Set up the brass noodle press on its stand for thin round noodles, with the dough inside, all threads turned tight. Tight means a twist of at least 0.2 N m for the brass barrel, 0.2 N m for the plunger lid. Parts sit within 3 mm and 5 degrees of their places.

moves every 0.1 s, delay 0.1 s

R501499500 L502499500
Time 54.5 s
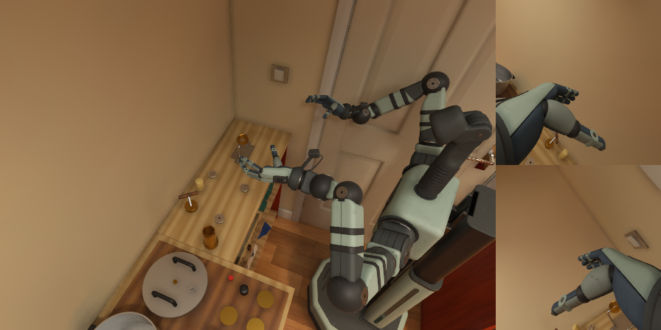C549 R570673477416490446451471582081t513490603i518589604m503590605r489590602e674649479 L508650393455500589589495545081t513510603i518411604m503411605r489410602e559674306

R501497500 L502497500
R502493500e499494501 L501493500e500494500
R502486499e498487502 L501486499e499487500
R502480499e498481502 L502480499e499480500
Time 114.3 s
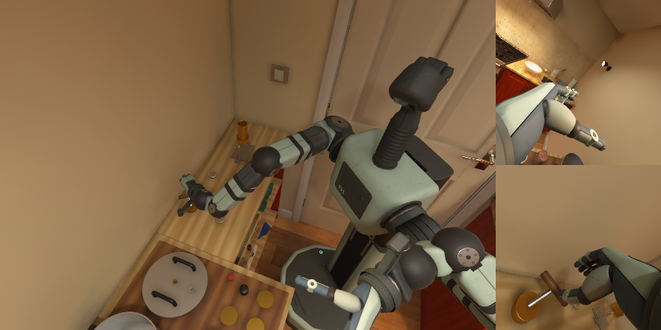C549 R441732425479591537454458578048t513509605i518569605m503570605r489570602e516660396 L519612277401500512512495599081t513510603i518411604m503411605r489410602e619636271

hold
R502509504t500504500i500498500m500497500r500497500
R502520507t500506500i500495500m500495500r500495500
R501525508500501500500m500495500r500495500
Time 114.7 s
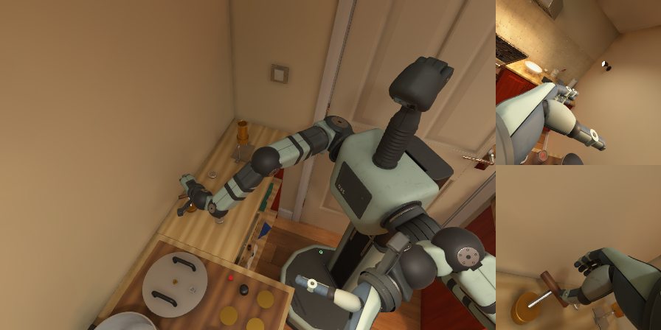C549 R441735425479591537454458578045t513511605i517568605m504568605r489568602e516663397 L519612277401500512512495599081t513510603i518411604m503411605r489410602e619636271

R500523506t500505500i500495500m500495500r500495500
R500518505t500504500i500495500m500495500r500495500
R500510504t500504500i500495500m500495500r500494500
R501504502t500504500i500495500m500495500r500494500
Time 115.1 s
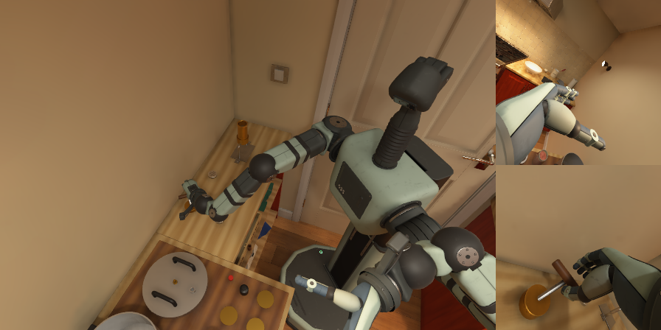C549 R441744427479591537455458578033t513517605i517562605m504562605r489562602e515670398 L519612278401500512512495599081t513510603i518411604m503411605r489410602e619636271

Rt500504500i500495500m500495500r500494500
Rt500504500i500494500m500495500r500494500
Rt500505500i500494500m500495500r500494500
Rt500505500i500494500m500495500r500494500
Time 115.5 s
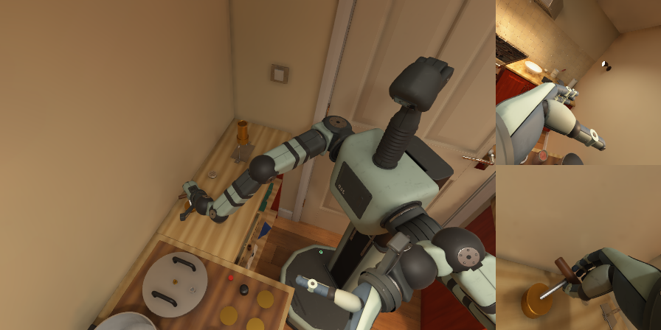C549 R441745427479591537455458578022t513521605i517555606m504555605r489554603e515670398 L519612277401500512512495599081t513510603i518411604m503411605r489410602e619636271

Rt500505500i500494500m500495500r500494500
Rt499500500i500494500m500494500r500494500
Ri500499500m500494500r500494499
Rm500494499r500494499
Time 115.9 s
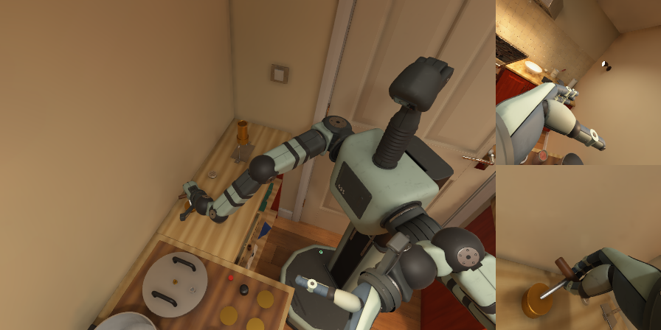C549 R441745427479591537455458578014t513523605i518550606m504549606r489547603e515670398 L519612277401500512512495599081t513510603i518411604m503411605r489410602e619636271

Ri500500499m500494499
R501499501t500507498i500495498m500499499r501500500
R501493501t501513497i500492498m500499499r500499500
R501486502t501517495i500491497m500498498
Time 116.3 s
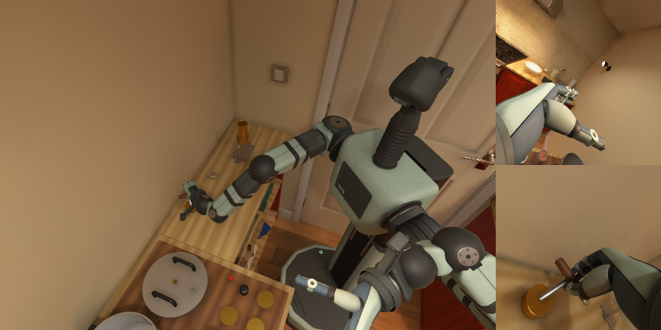C549 R441745427479591537454458578012t513523605i518549605m503546605r490544602e515669398 L519612278401500512512495599081t513510603i518411604m503411605r489410602e619636271

R503475506499497500500i499492498r500498499
R507466511499494500500t501515496r501497499
R514459521499490500500
R520457530498488499500i500491497
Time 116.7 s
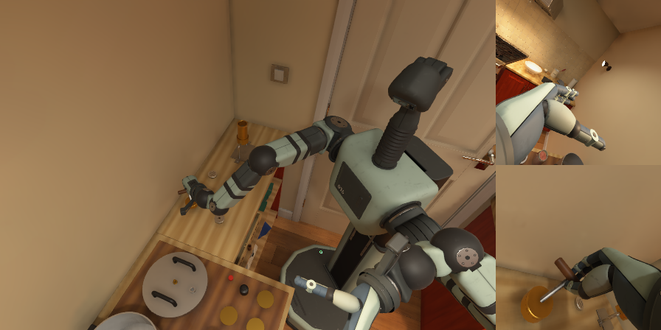C549 R442734430477591535449458576011t513525605i517549606m503546605r490543602e516651401 L519612277401500512512495599081t513510603i518411604m503411605r489410602e619636271

R525459537498488498500
R527463541499488498500
R528466543499487499500
R529468544499487499500
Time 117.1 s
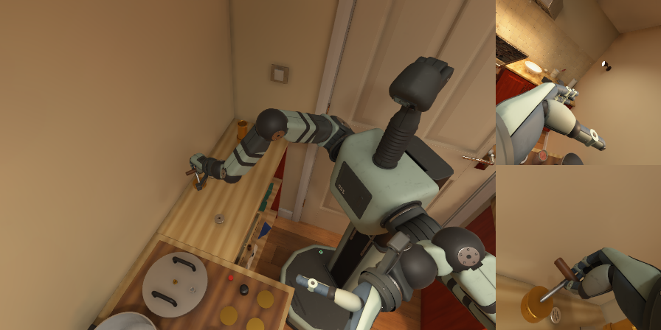C549 R453717446473592528435461565011t513524605i518549606m503546605r490543603e523626414 L519612278401500512512495599081t513510603i518411604m503411605r489410602e619636271

R530471544499488499500
R530471546499488500500
R530473546499487500500
R531474547499487500500e542471567
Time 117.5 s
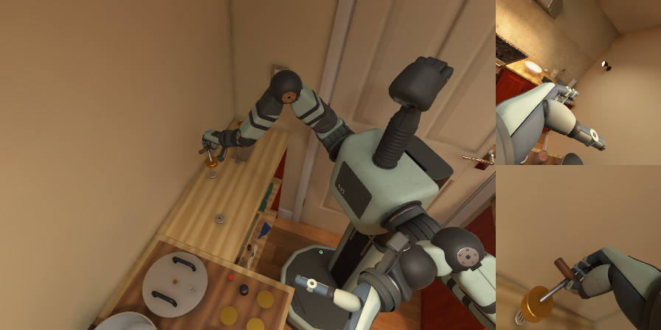C549 R467703466468592521423462550011t513524605i518549606m503546605r490543603e535609436 L519612277401500512512495599081t513510603i518411604m503411605r489410602e619637271

R531477547500487500500e546478557
R531478546500487500500e544486542
R529480542500487501500e530492523
R526481539501488501500e514498511
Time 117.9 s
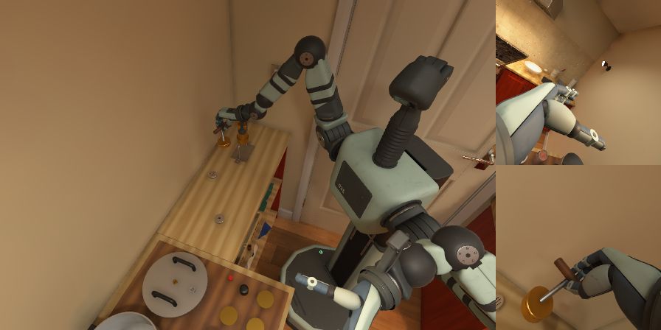C549 R480694486464592514415462536011t513524605i518549606m503546605r490543603e553602454 L519612278401500512512495599081t513510603i518411604m503411605r489410602e619636271

R525482540501489502500e505502513
R528484543501488502500e502507522
R529488544501488502500e500510528
R527493540501490502500t500514496m500498500r500497498e498513530
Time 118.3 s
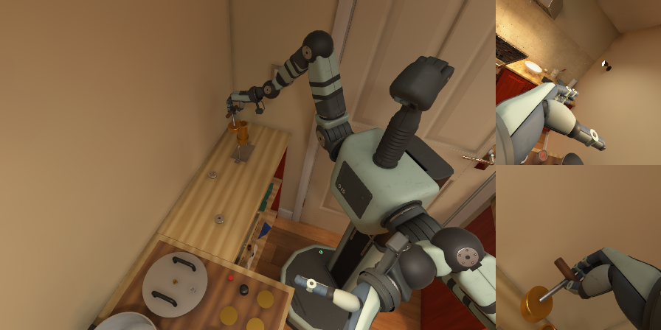C549 R489688501461592510411460522011t513524605i518549606m503546605r490543603e555604462 L519612277401500512512495599081t513510603i518411604m503411605r489410602e619637271

R520500529500492501500e496513527
R512505515500495501500e494511519
R505506505e492509511
R502505500500499500500e491507505
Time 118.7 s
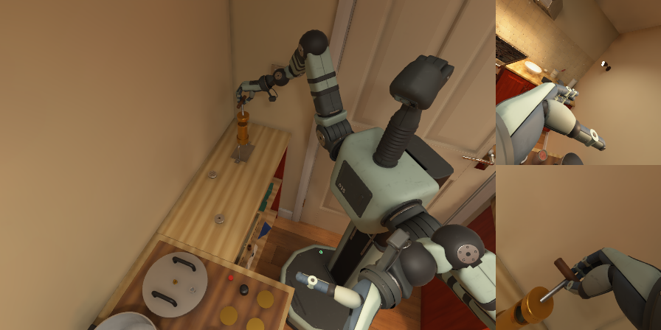C549 R496689511458591506410458513011t513524605i518549606m503546606r489543602e553608471 L519612279401500512512496599081t513510603i518411604m503411605r489410602e619636271

R501503499e491505502
R502502500e492505500
R502501501i499490496e492504500
R502501500e491504499
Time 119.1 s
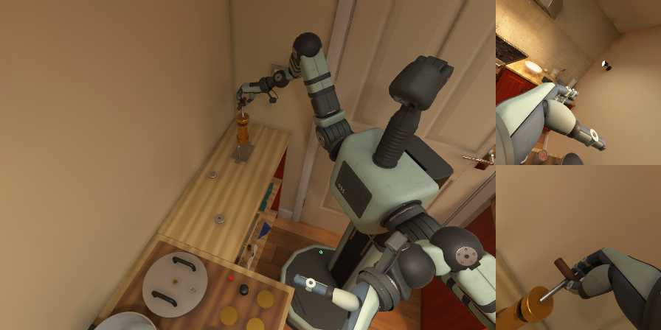C549 R496691511459591505410458513011t513524605i518549606m503546606r489543602e549610471 L519612278401500512512495599081t513510603i518411604m503411605r489410602e619636271

Re493503499
hold
hold
hold
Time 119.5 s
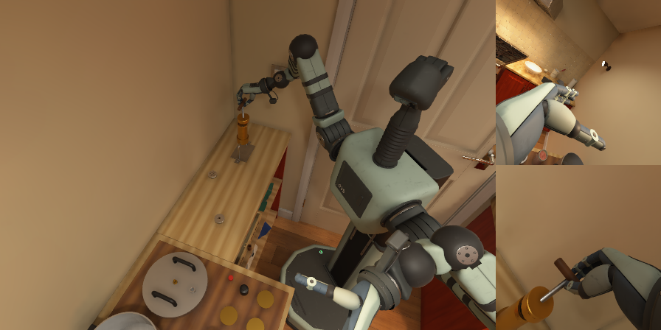C549 R496692511459591505410458513010t513524605i518548606m503546606r489543602e547611471 L519612278401500512512495599081t513510603i518411604m503411605r489410602e619636271

hold
hold
hold
R502499499
R502498498
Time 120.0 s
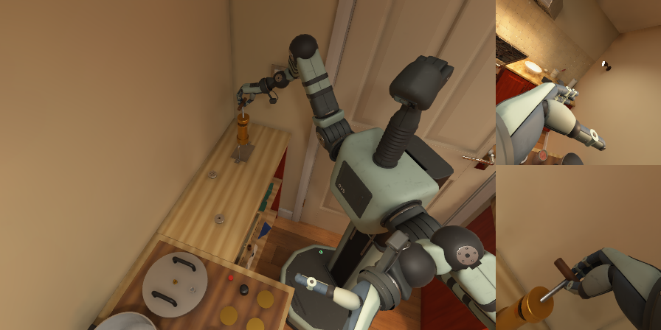C549 R496692511459591505410458513010t513524605i518548606m503546606r489543602e547611471 L519612278401500512512495599081t513510603i518411604m503411605r489410602e619636271

hold
hold
hold
R501502501498500502500
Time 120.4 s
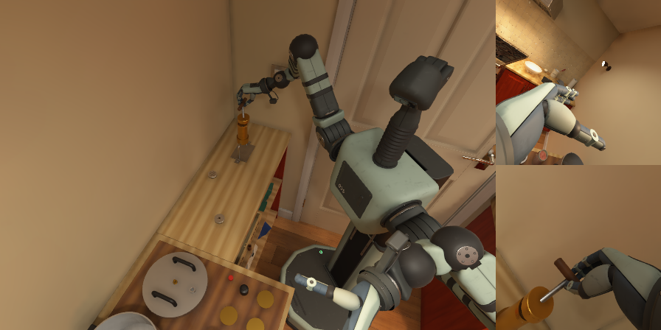C549 R497691511459591505410458513010t513524605i518548606m503546606r489543602e547611471 L519612278401500512512495599081t513510603i518411604m503411605r489410602e619636271

R501506502497500504500
R501508503497500504500
R501508503497501503500
R501507501498503502500
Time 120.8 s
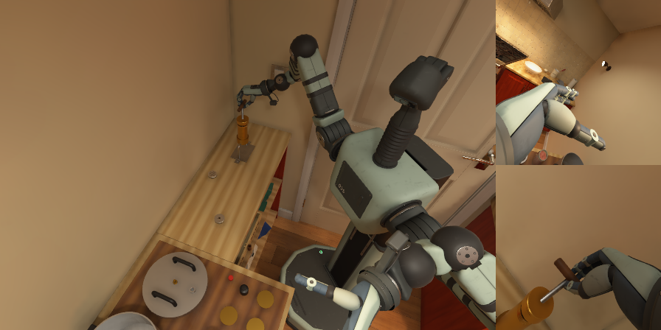C549 R496695512454589502412454515010t513524605i518548606m503546606r489543602e549614477 L519612278401500512512495599081t513510603i518411604m503411605r489410602e619636271

R502505499500506501500
R502503498501512500500e482500485
R501501498500519500500
R501501498499524500500e470497462
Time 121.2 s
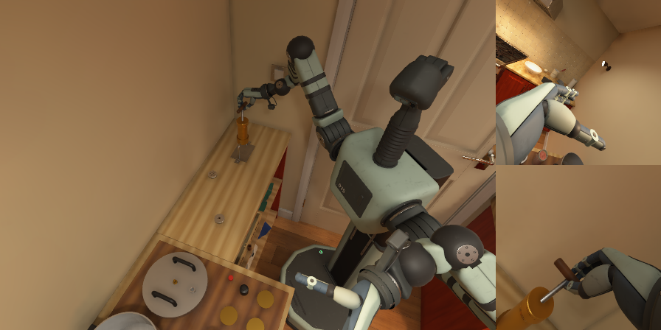C549 R496697512455589510417454530010t513524605i518548606m503546606r489543602e543614472 L519612278401500512512495599081t513510603i518411604m503411605r489410602e619636271

R502501498500526500500t499514496r501498499
R502502498500525500500
R501502499500522500500e463513437
R501502500500518500500
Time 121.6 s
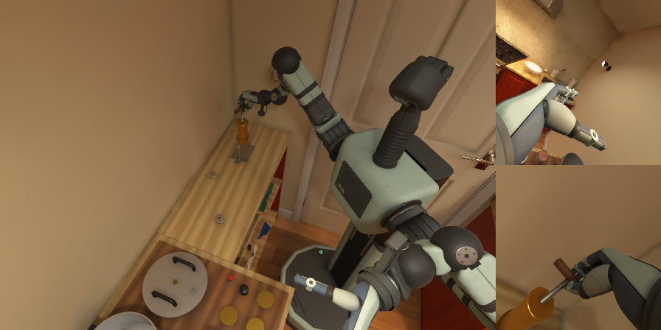C549 R496698512461589525432454558010t512524605i518548606m503546606r490543602e528615450 L519612278401500512512495599081t513510603i518411604m503411605r489410602e619636271

R501502499500514500500
R501502500500509500500
R501502501500506500500
hold
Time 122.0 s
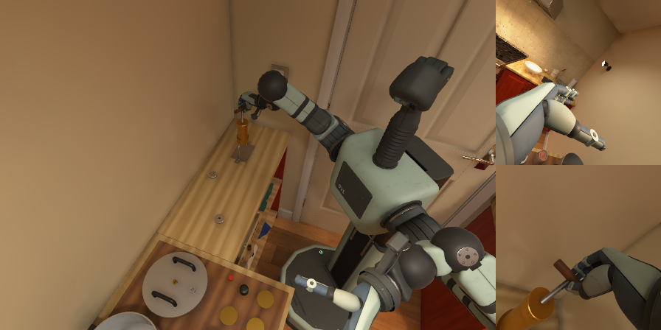C549 R497699512465588531442453567010t510524605i517547605m503546606r490545603e521622434 L519612278401500512512495599081t513510603i518411604m503411605r489410602e619636271

Rt503514496m501498498
hold
hold
R501502501500502500500t502510497i500494498m500498499r500497498
R501502501499503500500t501503499i500498499m500499500r500499500
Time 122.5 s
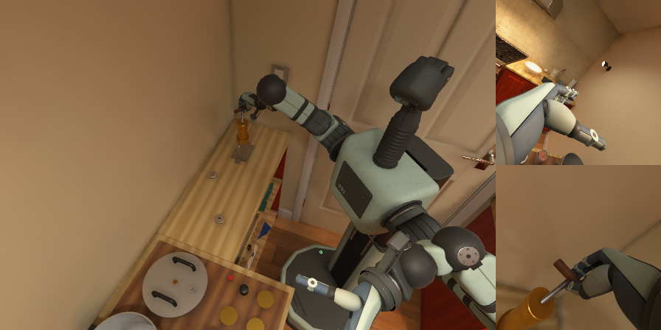C549 R497699512465588531443453567010t511524604i518547605m504547605r490545603e520623432 L519612278401500512512495599081t513510603i518411604m503411605r489410602e619636271

R501501500499503500500t500499500i500501500m499500500r500501500
Rm500501500
Rt500499500i500501500m500501500r500501500
R501499501500502500500t500499500m500501500
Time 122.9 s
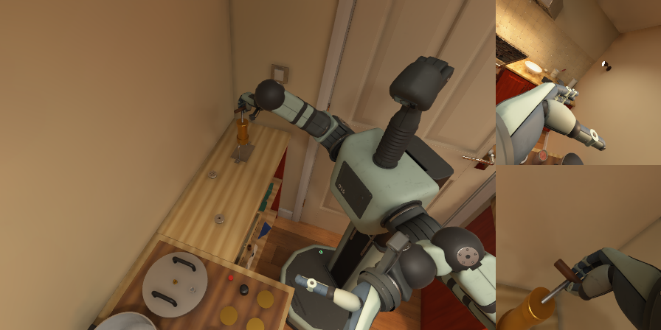C549 R497699511466588532445454569013t510523604i518549605m503548606r489547603e519625430 L519612278401500512512495599081t513510603i518411604m503411605r489410602e619636271

R501498501t500497500i500503500m500503500r500503500
R501497500500501500500t501493500i500508500m500508500r500508499
R502496499t502492500i500511500m500512500r501510499
R501495497t502491500i500512500m500513500r500513500
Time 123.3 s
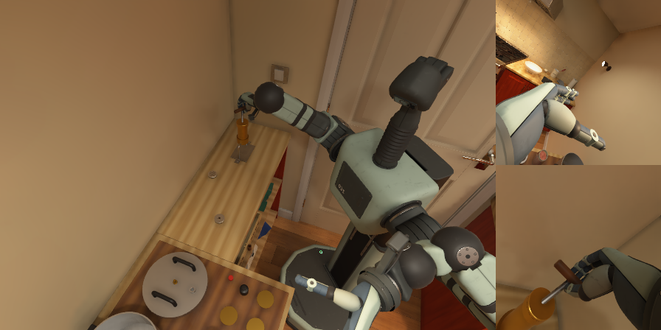C549 R496699511467588533446454570023t511518604i518554605m504553605r489552602e519625427 L519612278401500512512495599081t513510603i518411604m503411605r489410602e619636271

R497494497t501491500i500512500m500513500r500511500
R492492497t500490500i500511500m500512500r500512500
R487493499t500489500i500511500m500511500r500514500
R484494501t500489500i500511500m500511500r500514500
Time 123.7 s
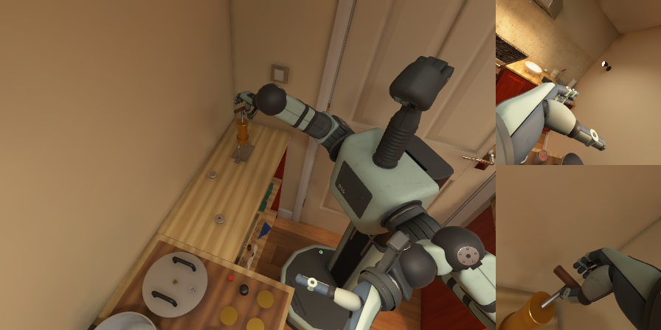C549 R493695510467588533446454570053t512505605i518571606m503571606r490570602e520626423 L519612278401500512512495599081t513510603i518411604m503411605r489410602e619636271

R483497506t501494500r500509500
R483499510
R487500516t500501500
R491500520t500503500
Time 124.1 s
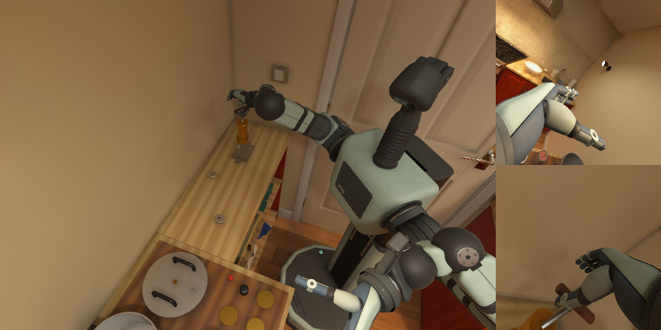C549 R486695512467589533446454570069t512497604i518578606m503578606r490578602e518628424 L519612278401500512512495599081t513510603i518411604m503411605r489410602e619636271

R497500522t500505501
R503500522
R509500520t499505501
R515500518t498505500e499499519
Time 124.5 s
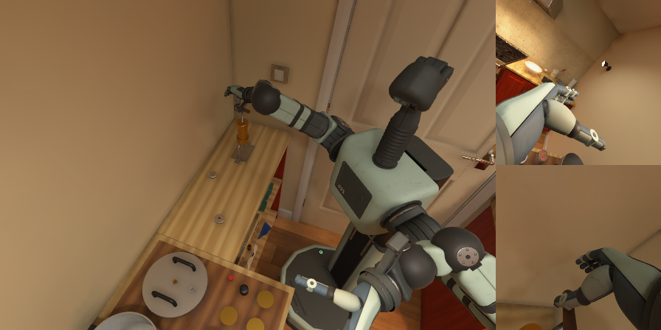C549 R485695521467589532446454570067t514499605i518578605m503578606r490578602e517627433 L519612278401500512512495599081t513510603i518411604m503411605r489410602e619636271

R519500512
R522500507t497501499
R523500500t496499499
R522501494t496497499
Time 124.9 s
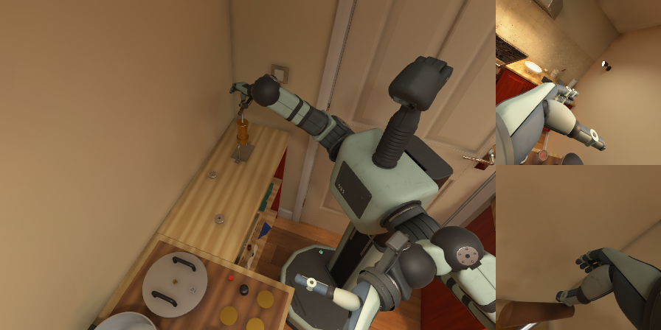C549 R493695525467588533446454570060t514505605i518578605m503578606r490578602e518625439 L519612278401500512512495599081t513510603i518411604m503411605r489410602e619637271

R518501487t496496500
R514501483t497495500
R508501480t498494500
R501500479t500494499
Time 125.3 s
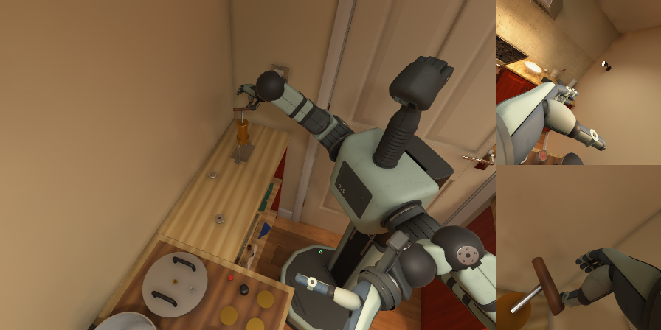C549 R500695519467588533446454570063t510503605i518578605m503578606r490578602e521622436 L519612278401500512512495599081t513510603i518411604m503411605r489410602e619636271

R494500479
R489500482t502496499
R485500487
R482499493t503498500
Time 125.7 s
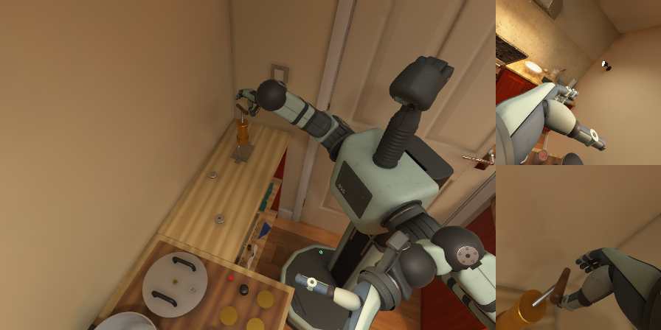C549 R496696511467589533446454570067t509499604i518578605m503578606r490578602e519626424 L519612278401500512512495599081t513510603i518411604m503411605r489410602e619636271

R480499499t504500501e492517483
R480500505t505501501
R483500512t505503501
R487500517t504504501
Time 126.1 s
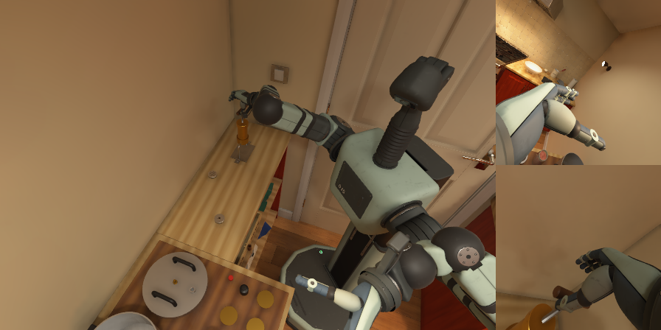C549 R488695511467589532446454570070t512496604i518578605m503578606r490578602e516631421 L519612278401500512512495599081t513510603i518411604m503411605r489410602e619636271

R493500521t503506501
R499500523
R505500522t500507501
R511501520t498506500
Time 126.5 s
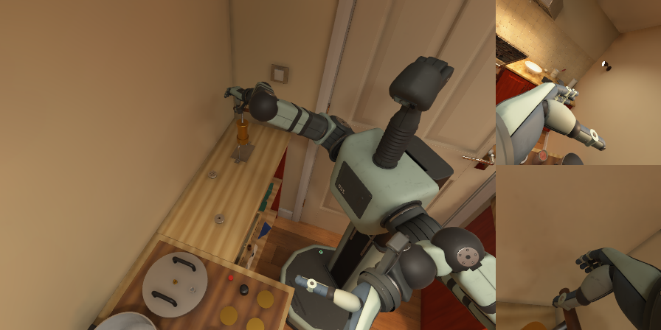C549 R485696519467589532446454570068t516498604i518578605m503578606r490578602e514631430 L519612278401500512512495599081t513510603i518411604m503411605r489410602e619636271

R516501516t497505500
R520501511t495504500
R521501505t495501500
R520502501t494499500
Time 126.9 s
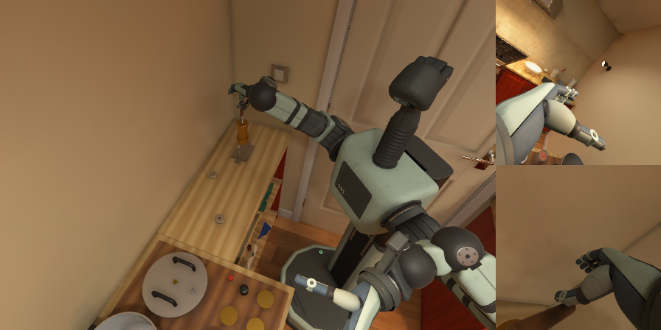C549 R491696525467588533446454570061t516505605i518578605m503578606r490578602e516628438 L519612278401500512512495599081t513510603i518411604m503411605r489410602e619636271

R518502497t494496499
R516502495t493493499
R514502494t492488499
R513502493t491484498e499501496
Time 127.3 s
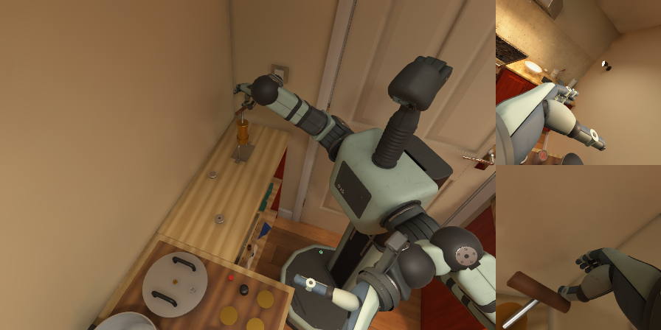C549 R496696524466588533446453570052t517514605i518578605m503578606r490578602e517626439 L518612278401500512512495599081t513510603i518411604m503411605r489410602e619636271

R512502493t490480498e499502496
R511502493t489476497e499501496
R509503494t489473496e500500498
Rt489470495
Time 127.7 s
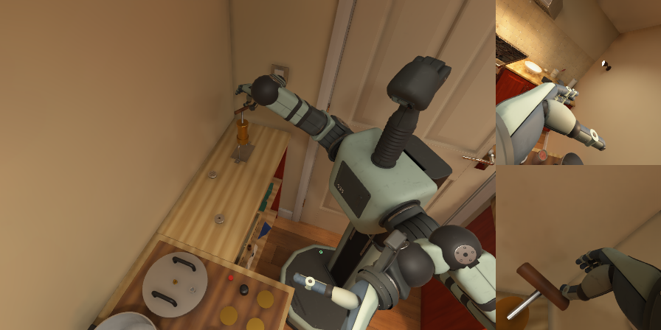C549 R498695522466588533447453570050t514516605i518578605m503578606r490578602e517626438 L518612278401500512512495599081t513510603i518411604m503411605r489410602e619636271

Rt490467494
Rt490465493
R508505497t491462490i500502500m500502500r500502500
R505503500t491459488i500505500m500505500r500505500
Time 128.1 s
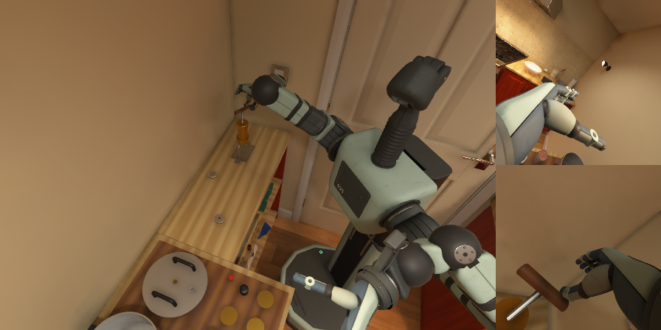C549 R497695522466588533446453570053t513513606i518578605m503578606r490579602e518626438 L518612278401500512512495599081t513510603i518411604m503411605r489410602e619637271

R501500504t492458486i500508500m500508500r500508500
R500492505t493458484i500508499m500509500r500508500
R502482503t493463483r500507500
R512470496i500502499
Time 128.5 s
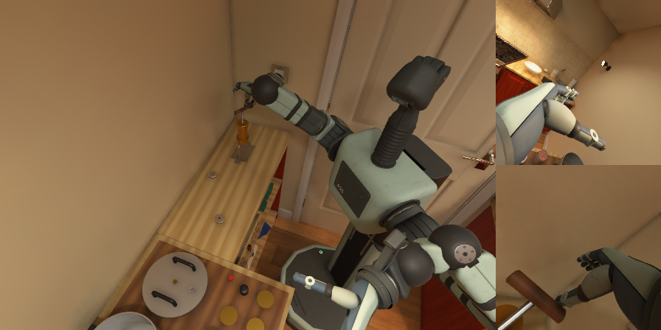C549 R495693526466588533446453570081t511494604i518588605m503588606r490588603e519625438 L518612279401500512512496599081t513510603i518411604m503411605r489410602e619637271

R522463488t498476486
R528465486t503499500
R529475488t505512506i500503499
R522486493t505515508
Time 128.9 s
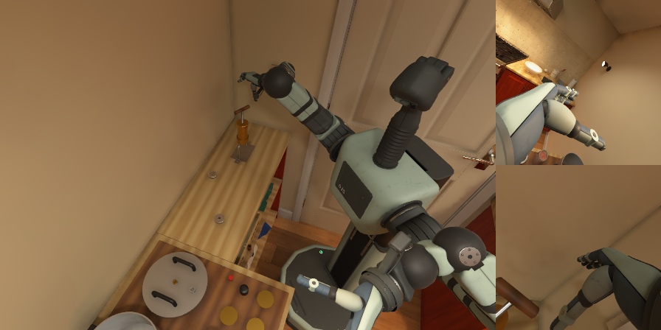C549 R505679521466588533446453570081t509476596i518586605m503589606r489591603e529614434 L520612277401500512512495599081t513510603i518411604m503411605r489410602e619636271

R513493497
R506497499
R503499500
hold
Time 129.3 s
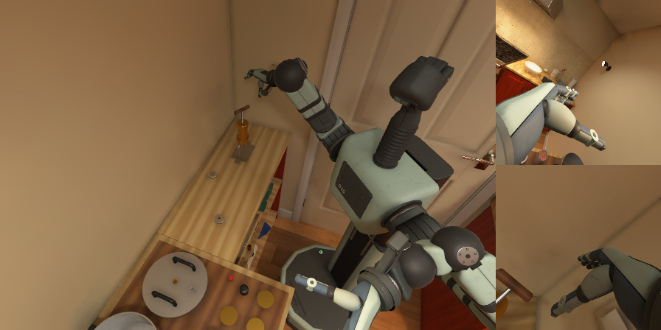C549 R509676519467588533446454570081t513489603i518589604m503589606r489591603e533611433 L519612278401500512512495599081t513510603i518411604m503411605r489410602e619636271

hold
hold
hold
R501500502
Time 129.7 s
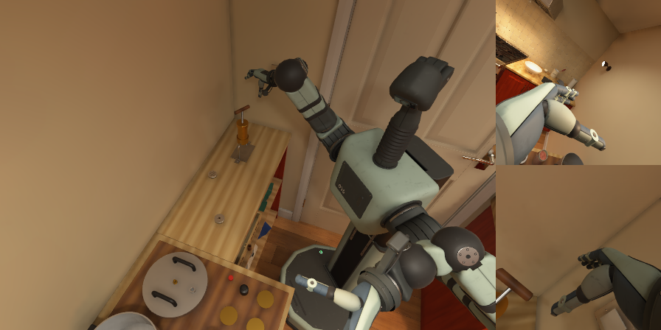C549 R509676519467588533446454570081t513489603i518589604m503589606r489591603e533611433 L519612278401500512512495599081t513510603i518411604m503411605r489410602e619636271

hold
hold
R501500501
hold
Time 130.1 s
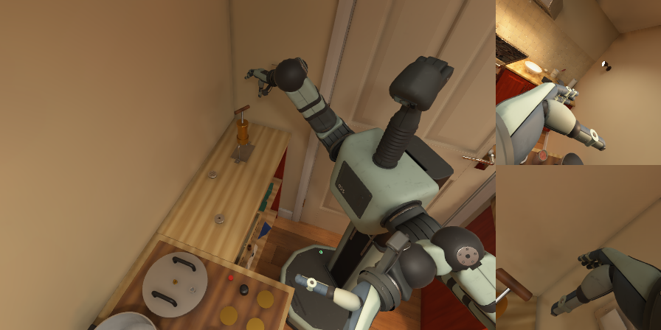C549 R509676519467588533446454570081t513489603i518589604m503589606r489591603e533611434 L519612278401500512512495599081t513510603i518411604m503411605r489410602e619636271

hold
hold
hold
hold
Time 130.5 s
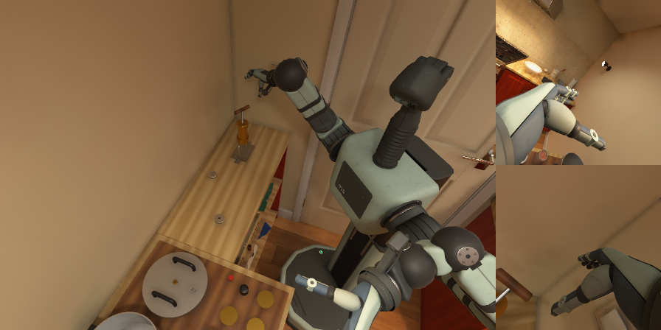C549 R509676519467588533446454570081t513489603i518589604m503589606r489591603e533611434 L519612278401500512512495599081t513510603i518411604m503411605r489410602e619636271

hold
hold
hold
hold
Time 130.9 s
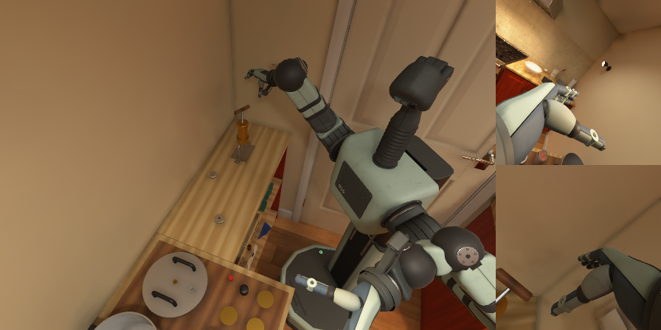C549 R509676519467588533446454570081t513489603i518589604m503589606r489591603e533611434 L519612278401500512512495599081t513510603i518411604m503411605r489410602e619636271

done
